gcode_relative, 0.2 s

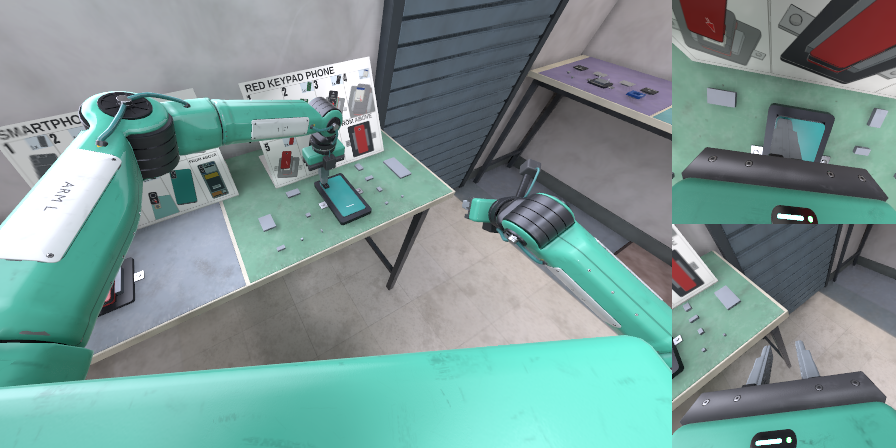R 511 -388 938, 75 -14 -65, -18 -98 1, 34. L 705 -11 879, 7 4 -100, 41 -91 -1, 0. Base. Camera 131 -8 1388, 61 -4 -79, -7 -100 0

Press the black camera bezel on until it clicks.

T1 G91 G1 X-0.3 Y0.1 Z0.2
T2 G91 G1 X0.2 Y0.0 Z10.9
